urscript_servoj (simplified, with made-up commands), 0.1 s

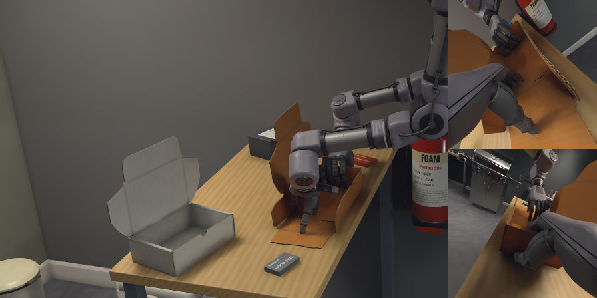R joints -6 3 83 60 -77 -80, 317 -116 871, -13 34 -93, 35 89 28, 12, tips 15 30 124, 21 57 124, 5 59 124, -12 57 122, -36 85 108. L joints 3 -6 78 34 -76 -104, 405 119 865, 19 -3 -98, 6 100 -2, 93, tips 12 7 124, 26 -103 124, 5 -99 125, -16 -100 122, -38 -96 106. Torso joints 689. Base. Camera 166 1708 1665, 26 -91 -34, -97 -23 -11
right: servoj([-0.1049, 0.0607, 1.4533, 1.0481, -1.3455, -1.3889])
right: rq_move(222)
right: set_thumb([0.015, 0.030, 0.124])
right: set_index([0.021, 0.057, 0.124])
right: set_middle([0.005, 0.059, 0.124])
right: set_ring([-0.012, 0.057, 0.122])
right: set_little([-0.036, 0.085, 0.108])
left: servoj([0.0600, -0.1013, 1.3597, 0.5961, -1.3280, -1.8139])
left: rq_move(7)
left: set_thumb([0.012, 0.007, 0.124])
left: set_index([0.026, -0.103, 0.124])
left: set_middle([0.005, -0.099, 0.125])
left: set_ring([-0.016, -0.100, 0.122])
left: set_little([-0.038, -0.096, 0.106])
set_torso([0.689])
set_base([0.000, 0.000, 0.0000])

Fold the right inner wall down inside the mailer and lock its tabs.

right: servoj([-0.0821, 0.0885, 1.3689, 1.1242, -1.3724, -1.3426])
right: rq_move(217)
right: set_thumb([0.015, 0.031, 0.123])
right: set_index([0.022, 0.063, 0.125])
right: set_middle([0.005, 0.064, 0.125])
right: set_ring([-0.012, 0.061, 0.122])
right: set_little([-0.034, 0.077, 0.109])
left: servoj([0.0558, -0.1014, 1.3250, 0.5964, -1.2966, -1.8319])
left: rq_move(46)
left: set_thumb([0.015, 0.005, 0.125])
left: set_index([0.025, -0.098, 0.125])
left: set_middle([0.005, -0.098, 0.125])
left: set_little([-0.038, -0.097, 0.105])
set_torso([0.688])
